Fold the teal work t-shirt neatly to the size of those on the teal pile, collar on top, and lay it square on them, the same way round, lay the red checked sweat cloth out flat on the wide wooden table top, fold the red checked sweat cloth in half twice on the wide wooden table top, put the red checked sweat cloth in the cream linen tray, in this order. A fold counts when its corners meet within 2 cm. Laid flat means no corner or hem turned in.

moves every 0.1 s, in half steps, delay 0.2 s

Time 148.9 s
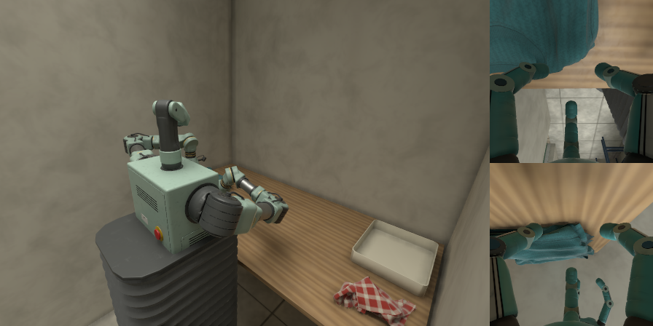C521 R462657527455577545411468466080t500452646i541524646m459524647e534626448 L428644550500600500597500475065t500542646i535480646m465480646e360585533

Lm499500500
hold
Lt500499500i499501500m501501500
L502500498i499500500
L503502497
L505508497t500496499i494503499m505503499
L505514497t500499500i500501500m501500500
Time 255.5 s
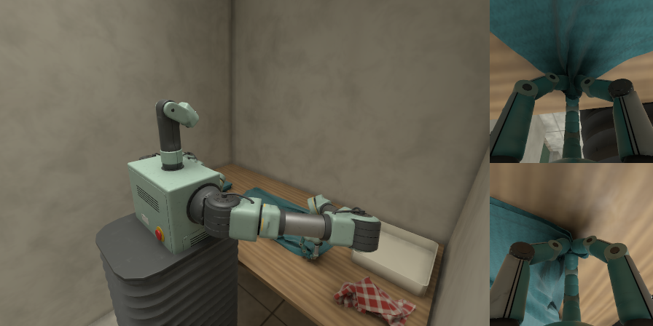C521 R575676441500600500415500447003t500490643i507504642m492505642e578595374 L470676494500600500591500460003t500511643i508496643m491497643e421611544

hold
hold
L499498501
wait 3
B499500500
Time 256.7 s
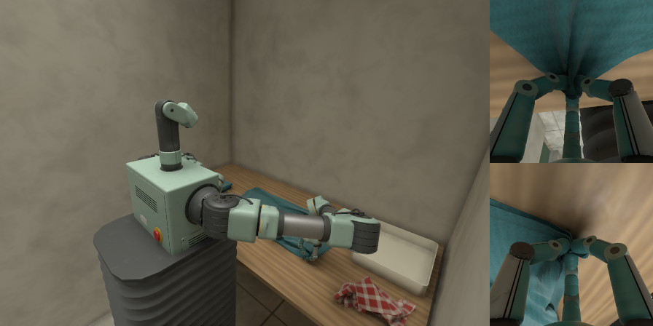C521 R572677438499600499415499447003t500490643i507504642m492505642e576594371 L467676491499600500592500460003t500511643i508496643m491497643e418611541

B439500501
B441500501
B449500501
B462500501
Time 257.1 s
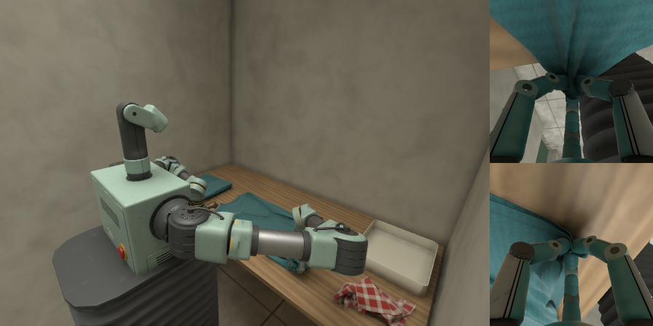C521 R554675420500600500415500447003t500490643i507504642m492505642e561594355 L449676473500600501592500460003t500511643i508496643m491497643e403611525

B478500500
hold
hold
hold
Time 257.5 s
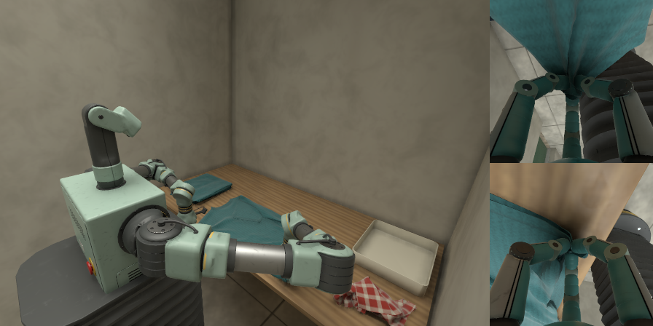C521 R545675411500600500415500447003t500490643i507504642m492505642e549595345 L439676463500600501592500460003t500511643i508496643m491497643e391611514

hold
hold
hold
R496496498
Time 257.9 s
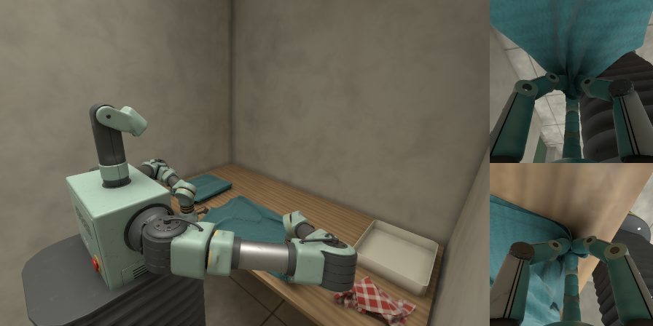C521 R546676412499600500415499447003t500490643i507504642m492505642e549595345 L441676465500600500592500460003t500511643i508496643m491497643e391611514

hold
hold
hold
hold
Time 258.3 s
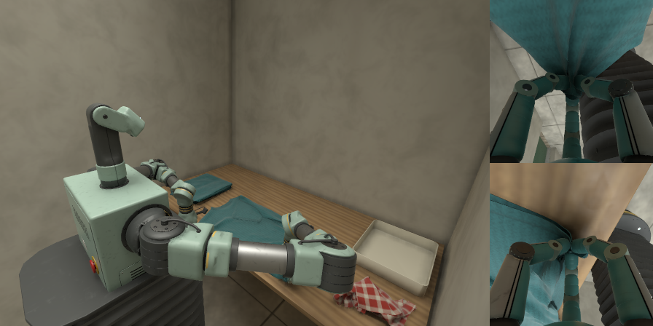C521 R545676411500600500415500447003t500490643i507504642m492505642e549595344 L440676464500600500592500460003t500511643i508496643m491497643e391611514

hold
hold
hold
hold
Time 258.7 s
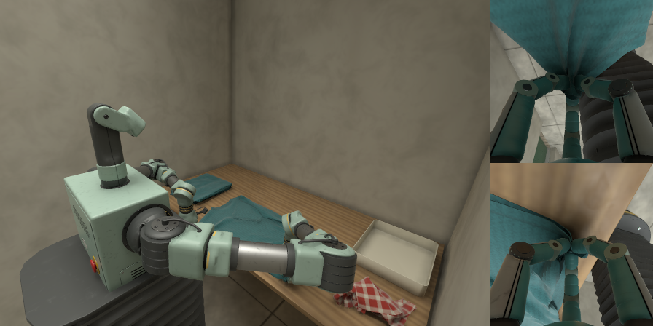C521 R545676411500600500415500447003t500490643i507504642m492505642e549595345 L440676464500600500592500460003t500511643i508496643m491497643e391611514

hold
R497496500 L501490501
R499492501 L503480503501500499500
R499488501499500501500 L507468507
R501486501 L508458512503500497500
R503484503499500501500 L512448516
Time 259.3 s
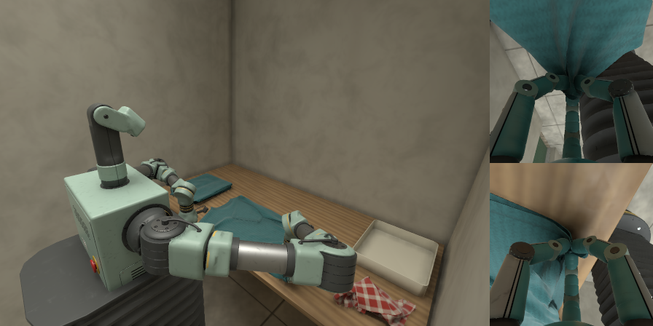C521 R545676412500600500415500447003t500490643i507504642m492505642e549594345 L441674465500600501592500460003t500511643i508496643m491497643e391611514

R503482503499500501500 L516438520503500497500
R503478506497500503500 L522428523503500497500
R503478506 L527422529504500496500
R507476507497500503500 L533420535506500495500
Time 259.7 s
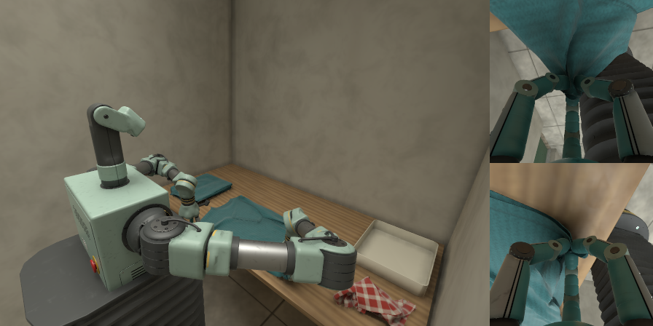C521 R546673412499600499415498447003t500490643i507504642m492505642e549593345 L443666467502600502592499460003t500511643i508496643m491497643e392605515

R508476509497500503500 L538422541506500495500
R510476510497500503500 L544426547506500495500t500480488i475514480
R511480512497500503500 L549432552504500496500
R512482513497500503500 L553440560504500496500
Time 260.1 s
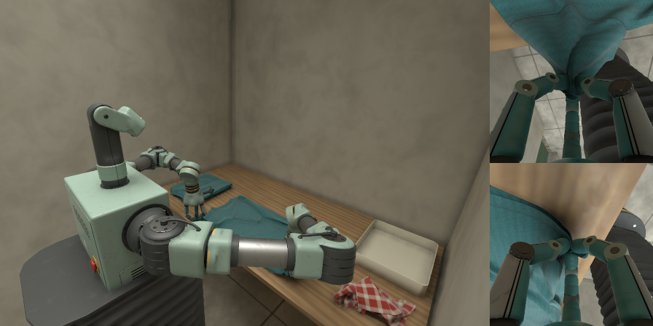C521 R547670413497600497415496447003t500490643i507504642m492505642e550591347 L449653473504600505592498460003t500511643i508496643m492497643e393596516

R514484515496502504500 L557448564504500496500m525513480
R515484516 L563456567506500495500
R515486516496500501500 L564464568506500495500
R516488517496500501500 L567474571507500493500
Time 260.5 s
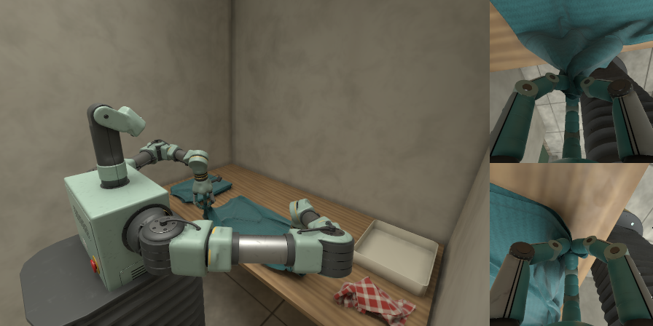C521 R550667416495600495415493448003t500490643i507504642m492505642e550590350 L459643483507600507592497460003t500510644i508495643m492497643e395587516

R516492517 L567482574
R518494519497500503500 L569492573506500495500
R516496517497500503500 L568498573506500495500
R516498517497500503500 L569508573507500493500
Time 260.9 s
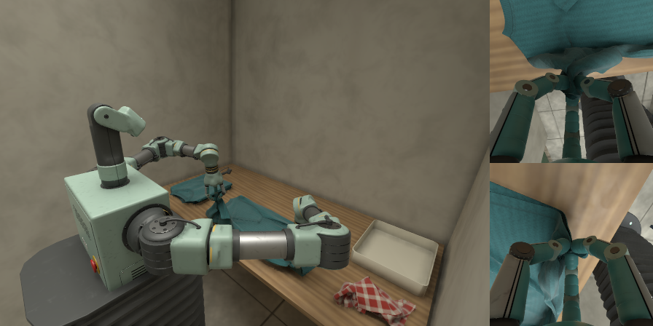C521 R553666419493600493415491448003t500490643i507504642m492505642e550589354 L471639495510599510591495460003t500510644i508495643m492497643e399583515

R516500517497500503500 L567516571507500493500
R516502517497500503500 L564526571507500493500i474515479
R516504517497500503500 L562532568506500495500
R514506517497500503500 L559540565506500495500
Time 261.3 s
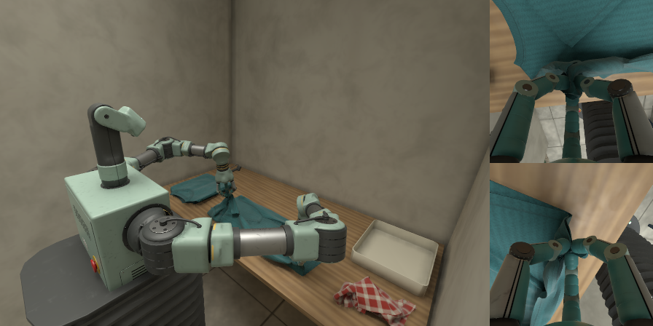C521 R556666422491599491415488448003t500490643i507504642m492505642e549589359 L483641508512598513591494460003t500510644i508495643m492497643e405584514

R514508515497500503500 L558548561506500495500t500480487
R514510515497500503500 L553554557507500493500
R512512513497500503500 L549562552507500493500
R511512512497500503500 L545564548507500493500
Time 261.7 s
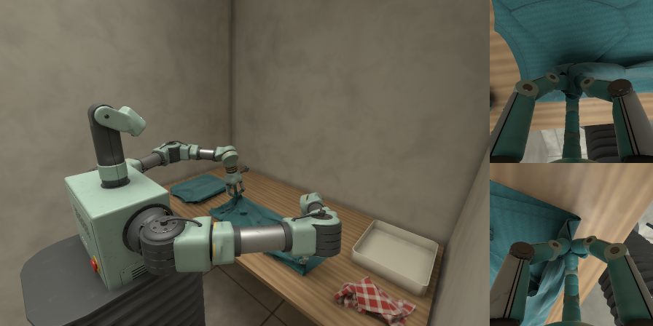C521 R559668425489599489416485448003t500490643i507504642m492505642e549590364 L494648519515598516591493460003t500510644i508496643m491497643e413588511

R510514510 L540568545506500495500
R508512509496500501500 L534564539504500493500
R507512507 L530558532
R505510506 L525550526504500496500
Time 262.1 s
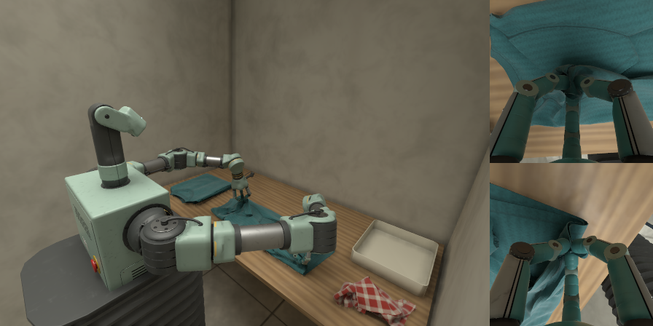C521 R561670427488598488416483449003t500490643i507504642m492505642e548591368 L502660527518597519591491459003t500510644i508496643m491497643e421595508

R503510506499500501500 L521542522504500496500
R501506504 L515532516
R500504503 L510524513503500497500
L504514507
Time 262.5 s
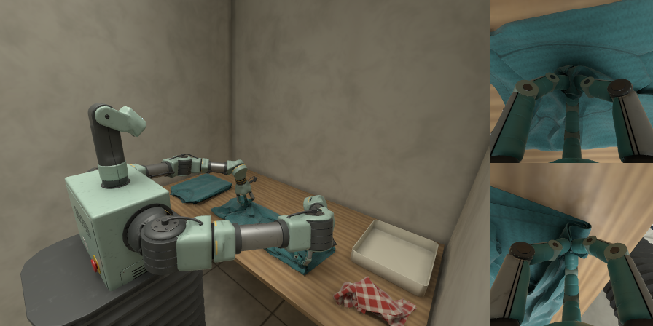C521 R563673428487598486416481449002t500490643i507504642m492505642e547593372 L507669532520596520591490459003t500510644i508496643m491497643e426601504

hold
hold
hold
hold
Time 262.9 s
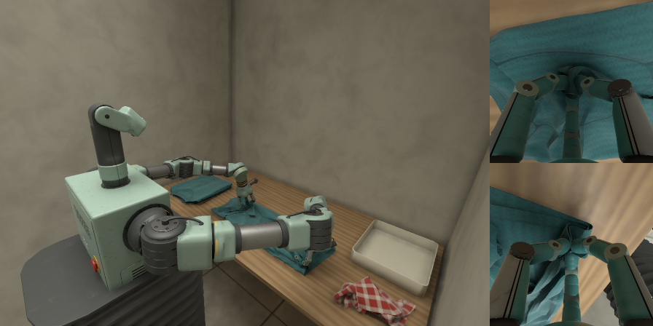C521 R563673428487598486416481449002t500490643i507504642m492505642e547594373 L508672534521596521591490459003t500510644i508496643m491497643e428604502

hold
hold
L496496498
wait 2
L495490494
R497498497 L490484490499500501500
L483472485e493496507
R496498496 L478464480497500503500
L471458472496500504500
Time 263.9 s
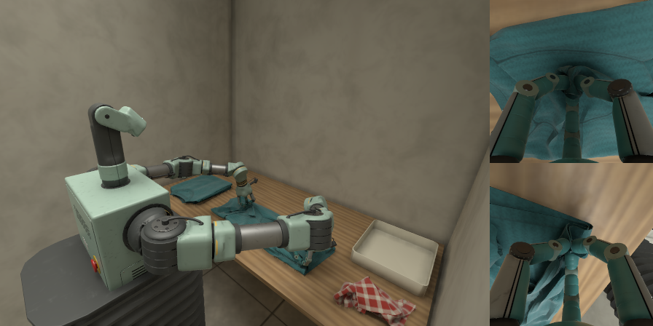C521 R563673428487598486416481449003t500490643i507504642m492505642e547594373 L508670533520596521591490459003t500510644i508496643m491497643e428603503

R495498494 L464456465494500505500
L457454458494500505500
R495498494 L452456452494500505500
L451464450494500505500
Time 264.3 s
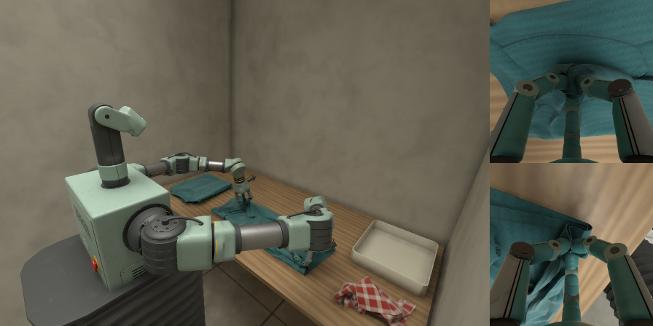C521 R563673428487598486416481449002t500490643i507504642m492505642e547594373 L503664528518597519591491459003t500510644i508496643m491497643e423600506

R495498494 L453478453494500505500
L464502465493500504500
R495498494 L481524480493500504500
R496498496 L500546500494500505500
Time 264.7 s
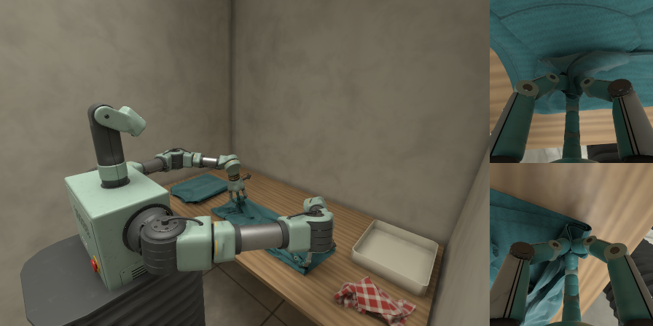C521 R562674427487598486416481449002t500490643i507504642m492505642e547594372 L495659520515598516591492459003t500510644i508496643m491497643e416596510

R496498496 L514556515494500505500
R496498496 L522556523
R496498496 L523546525496500504500
R496498496 L521530522
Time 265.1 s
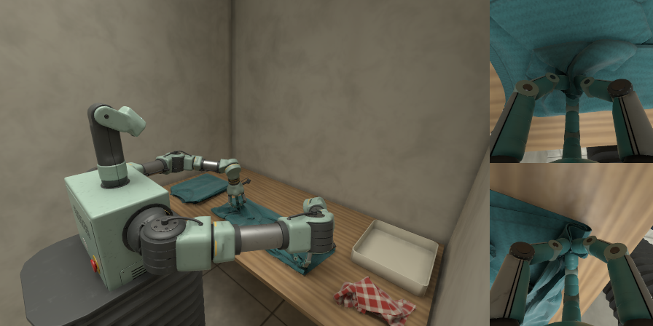C521 R562674427487598486416481449002t500490643i507504642m492505642e547594371 L495667520512598512591494460003t500510644i508496643m491497643e417599509

L514518517
L507508510500500500500
hold
hold
